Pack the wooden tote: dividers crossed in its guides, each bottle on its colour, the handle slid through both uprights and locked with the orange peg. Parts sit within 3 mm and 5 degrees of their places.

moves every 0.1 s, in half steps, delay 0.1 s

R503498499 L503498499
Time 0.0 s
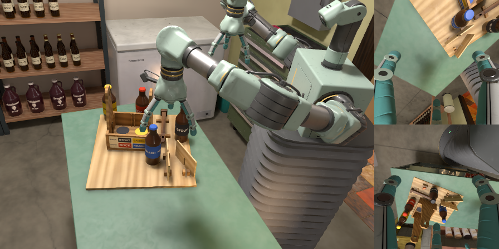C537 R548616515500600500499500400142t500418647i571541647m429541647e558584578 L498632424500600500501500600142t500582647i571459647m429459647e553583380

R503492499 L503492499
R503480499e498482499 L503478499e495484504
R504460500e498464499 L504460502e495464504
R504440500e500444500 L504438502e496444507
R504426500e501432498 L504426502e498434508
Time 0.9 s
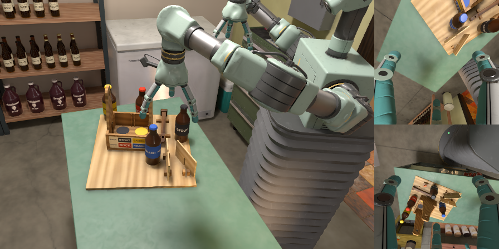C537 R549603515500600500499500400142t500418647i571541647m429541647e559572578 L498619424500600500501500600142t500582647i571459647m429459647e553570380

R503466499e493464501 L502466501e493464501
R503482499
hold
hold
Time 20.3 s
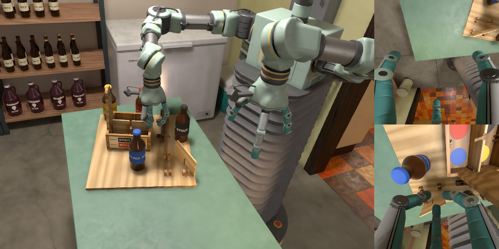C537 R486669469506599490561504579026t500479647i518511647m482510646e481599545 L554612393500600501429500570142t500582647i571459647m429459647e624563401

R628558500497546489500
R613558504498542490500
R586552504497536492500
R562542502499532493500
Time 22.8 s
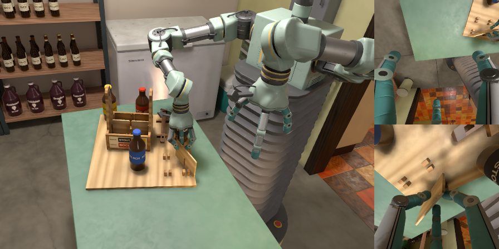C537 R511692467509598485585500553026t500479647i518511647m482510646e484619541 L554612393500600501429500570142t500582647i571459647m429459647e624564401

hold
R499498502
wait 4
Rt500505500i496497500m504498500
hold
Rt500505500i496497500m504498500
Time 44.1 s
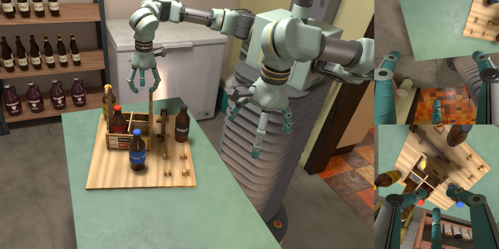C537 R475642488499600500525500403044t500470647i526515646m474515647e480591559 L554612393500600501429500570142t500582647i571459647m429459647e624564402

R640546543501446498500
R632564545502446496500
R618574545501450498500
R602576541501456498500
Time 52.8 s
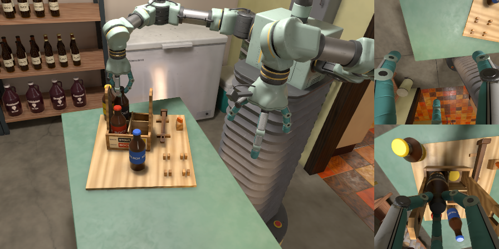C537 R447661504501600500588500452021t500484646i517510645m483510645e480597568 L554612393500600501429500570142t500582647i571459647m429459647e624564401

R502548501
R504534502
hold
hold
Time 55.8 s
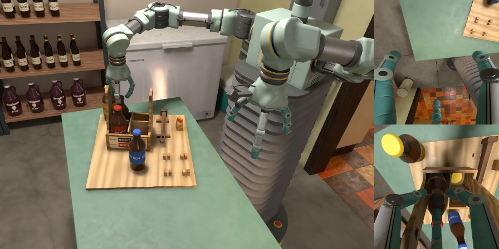C537 R446665504500600500588500452043t500470646i526515646m474515647e480600567 L554612393500600501429500570142t500582647i571459647m429459647e624564401

R494476515500462500500
R488482523500456500500
R482484531500452500500
R476486537500450500500
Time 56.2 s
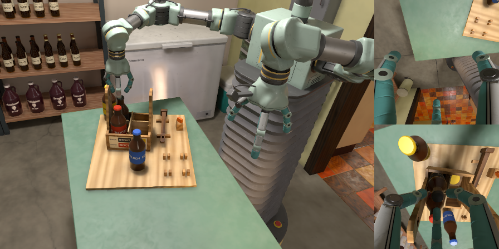C537 R445660506501600500594499466043t500470646i526515646m474515647e480597568 L554612393500600501429500570142t500582647i571459647m429459647e624564401

R473490544500450500500
R467494551500450500500
R458496559500450500500
R452496567500450500500
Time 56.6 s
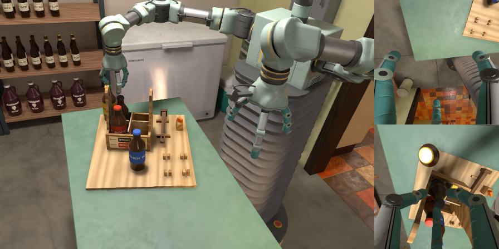C537 R441659512501600500600499492043t500470646i526515646m474515647e480596571 L554612393500600501429500570142t500582647i571459647m429459647e624564401

R449498568499450502500
R453500566499450502500
R461504554499450502500
R470504541502450501500
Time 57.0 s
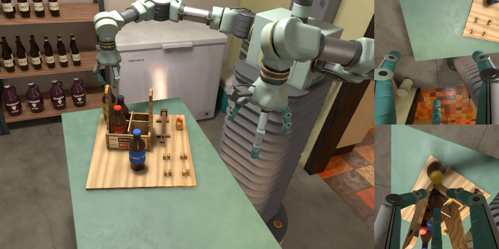C537 R433659522501600500598499518043t500470646i526515646m474515647e481595575 L554612393500600501429500570142t500582647i571459647m429459647e624564401

R482506527502452501500
R490504515502456501500
R496502507499470502500
hold
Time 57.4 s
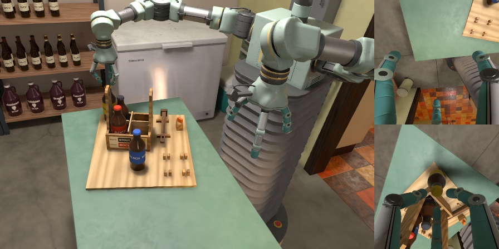C537 R429660527501600501591499542043t500470646i526515646m474515647e481596576 L554612393500600501429500570142t500582647i571459647m429459647e624564401

hold
R505498503500498500500
hold
hold
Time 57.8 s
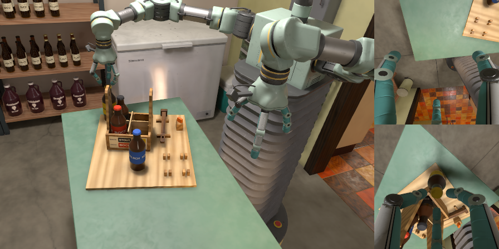C537 R429661528500600500587500549043t500470646i526515646m474515647e481596576 L554612393500600501429500570142t500582647i571459647m429459647e624564401

R504512500
R505528498
R505546498
R505556498
R504552500
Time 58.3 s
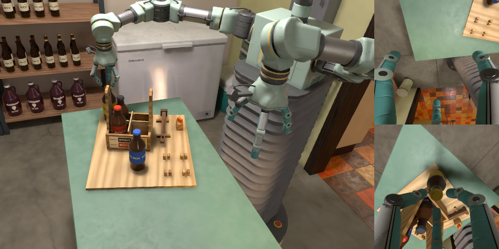C537 R429664528500600501587499549043t500470646i526515646m474515647e481597576 L554612393500600501429500570142t500582647i571459647m429459647e624564401

R504542500
R504526500
hold
hold
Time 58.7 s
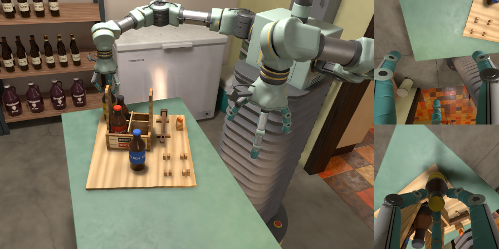C537 R429672527500600500587499549043t500470646i526515646m474515647e480601576 L554612393500600501429500570142t500582647i571459647m429459647e624564401

hold
hold
Rt500503500i497498500m503498500
R504496502t500504500i496498500m504497500
Ri496498500m504497500
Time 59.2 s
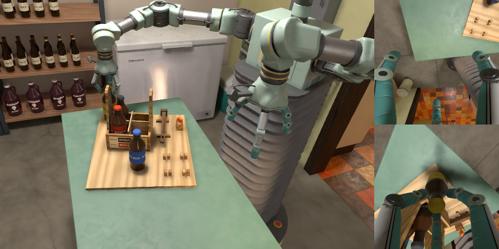C537 R429673527500600500587500549041t500472646i525514646m475515647e480602576 L554612393500600501429500570142t500582647i571459647m429459647e624564401

Rt500504500i496498500m504497500
Rt500504500i496498500m504497500
Ri496498500m504498500
Rt500504500i496498500m505498500
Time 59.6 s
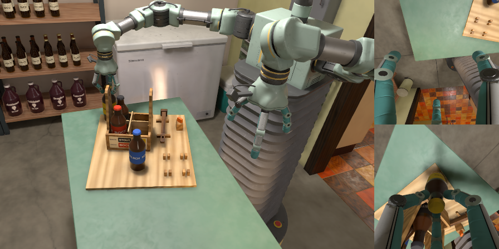C537 R429673528500600500587500549030t500477646i520512647m480511647e480602576 L554612393500600501429500570142t500582647i571459647m429459647e624564401

Rt500504501i496498500m505498500
Ri496498500m502499500
Rt500504498i494496497m507496497
Rt500515492i480488488m521488487
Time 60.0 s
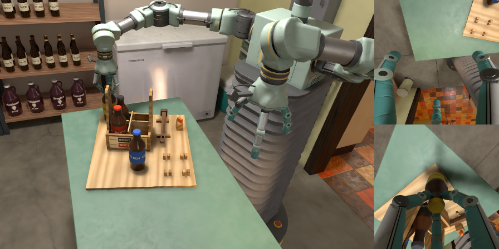C537 R429672527500600500587500549025t500479647i518510647m482510647e480602576 L554612393500600501429500570142t500582647i571459647m429459647e624564401

Rt500524486i470482478m531482477
Rt500520490i475486484m526485483
Rt500519490i476486484
hold
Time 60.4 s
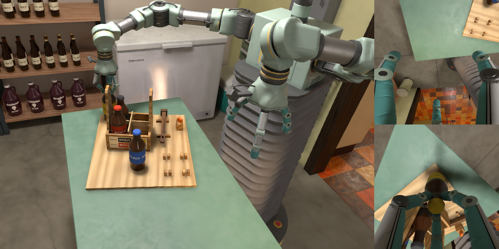C537 R429673528500600500587499549022t500480646i516509646m484509646e480602576 L554612393500600501429500570142t500582647i571459647m429459647e624564401

R504494500
hold
R504490500
R504488500
R504480500
R504470500500498500500t500522488i473484481m528484480
R509458500500486500500t500524486i470483478m531482477
R517446502500474500500t500527484i468481474m534481473
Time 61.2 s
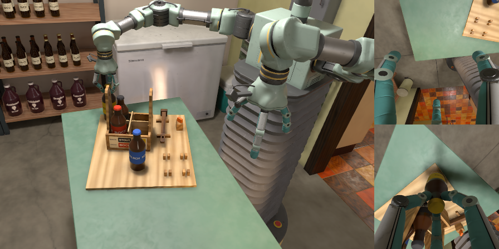C537 R429672528500600500587499549022t500480646i516509646m484509646e480601576 L553612393500600501429500570142t500582647i571459647m429459647e624564401

R534428504500460500500
R553414507500452500500
R576408505500448500500
R595408504500446500500
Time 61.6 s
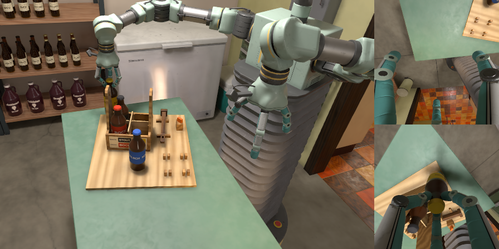C537 R432663528500600500578499563021t500481646i516509646m484509646e481596580 L553612393500600501429500570142t500582647i571459647m429459647e624564401

R607414494500446500500
R612422483500446500500
R611434467500446500500
R606444451501446498500
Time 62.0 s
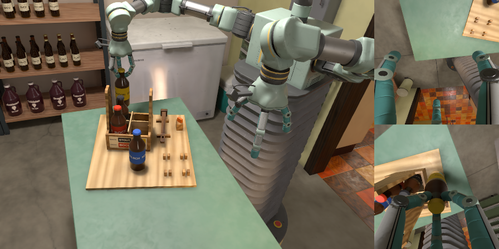C537 R446651528500600500557500582021t500481646i516509646m484509646e484590588 L554612393500600501429500570142t500582647i571459647m429459647e624564401

R595456434501446498500
R584466420501446498500e491472444
R566478410500446500500e488474427
R548488410500446500500e487482419
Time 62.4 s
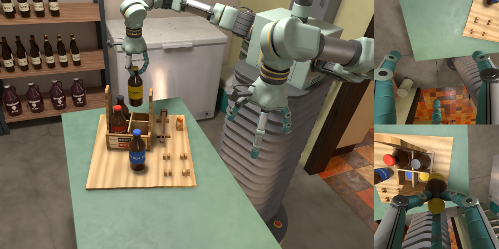C537 R461644519500600501532499595021t500481646i516509646m484509646e484586586 L554612393500600501429500570142t500582647i571459647m429459647e624564401

R529498425498450499500e490488427
R517504446498456499500
R509504469498470499500
R507500486500482500500
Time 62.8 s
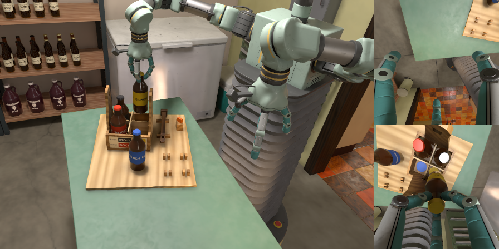C537 R466644507500600501506499600021t500481645i516509646m484509646e482583576 L554612393500600501429500570142t500582647i571459647m429459647e624564401

hold
hold
hold
R502494501
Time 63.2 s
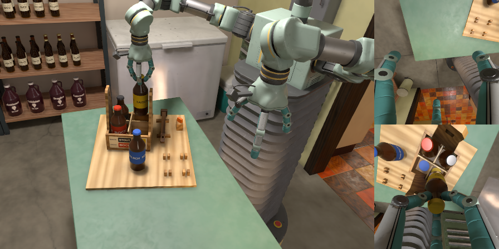C537 R467644505500600501498499600021t500481645i516509646m484509646e482583574 L554612393500600501429500570142t500582647i571459647m429459647e624564401

R502496501
R504504502
R506516501
R506530501
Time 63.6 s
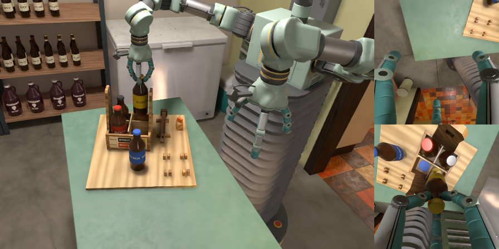C537 R467645505500600501498499600021t500481645i516509646m484509646e482583574 L554612393500600501429500570142t500582647i571459647m429459647e624564401

R506542501
R504554500
R504564502
R504570502
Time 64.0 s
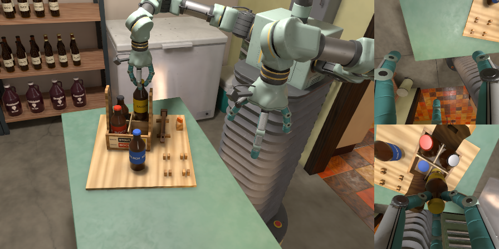C537 R467651505500600501498499600021t500481645i516509646m484509646e481587574 L554612393500600501429500570142t500582647i571459647m429459647e624564401

R505572503
R505568503
R506560501
R504546502
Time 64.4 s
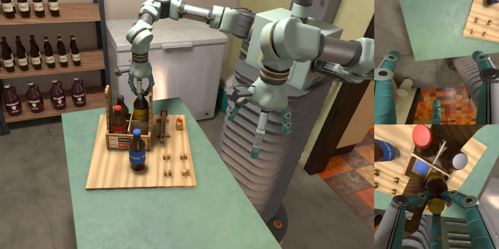C537 R467663505500600501498499600021t500481645i516509646m484509646e481593574 L554612393500600501429500570142t500582647i571459647m429459647e624564401

R504532500
R504518500500500500500
hold
R504498502
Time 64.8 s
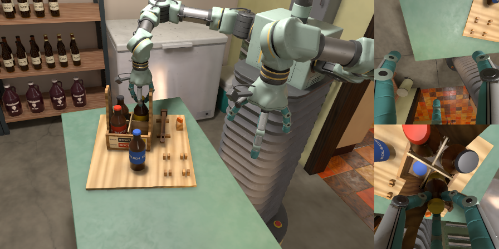C537 R467670505500600501498499600021t500481645i516509646m484509646e480597573 L554612393500600501429500570142t500582647i571459647m429459647e624564401

hold
hold
hold
hold
hold
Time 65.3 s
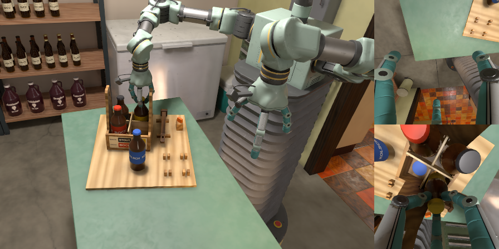C537 R467670505500600501498499600021t500481645i516509646m484509646e480597573 L554612393500600501429500570142t500582647i571459647m429459647e624564401

hold
hold
R502494501
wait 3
R506494501
R507494499
hold
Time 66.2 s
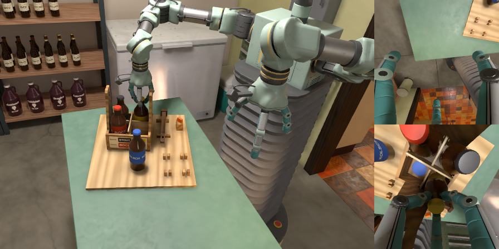C537 R467670505500600501498499600021t500481645i516509646m484509646e480597573 L554612393500600501429500570142t500582647i571459647m429459647e624564401

hold
R504494500
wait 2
R504496502t500514493i482489490m519489489
Rt500499500i499500500m501500500
Rt500499500i501501500m499501500
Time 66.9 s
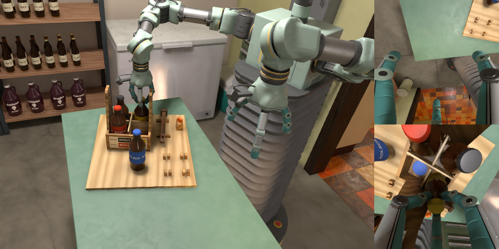C537 R468670505500600501498499600022t500480646i516509646m484509646e480597573 L554612393500600501429500570142t500582647i571459647m429459647e624564401

Rt500498500i502501500m498501500
Rt500497499i503502499m498502499
Rt500494500i506504500m494504500
Rt500493500i506504500m494504500
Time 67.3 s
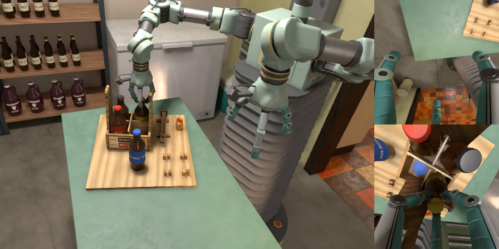C537 R468670505500600501498499600029t500477646i519511646m481511646e480597573 L554612393500600501429500570142t500582647i571459647m429459647e624564401

Rt500496501
hold
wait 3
R503482499t500498500i502500500m499501500
R503466499
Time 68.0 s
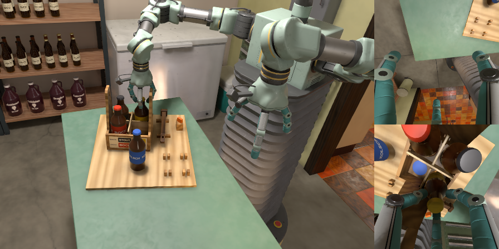C537 R468670505500600501498499600041t500472646i524515646m475514646e480597573 L554612393500600501429500570142t500582647i571459647m429459647e624564401

R502450496
R500444496m499500500
R491446491501492498500
R478454482501486498500
